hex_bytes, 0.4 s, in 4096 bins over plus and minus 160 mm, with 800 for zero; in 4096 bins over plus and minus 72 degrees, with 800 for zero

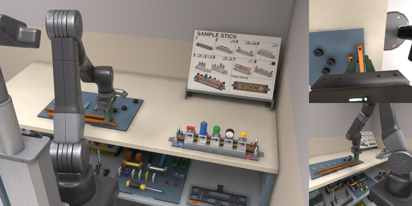R -218 884 1249, 0 100 0, -25 0 -97, 25. Base. Camera 933, -1 54 84, 100 1 0

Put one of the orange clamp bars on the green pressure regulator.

80D8078C4800800800C4F800800800
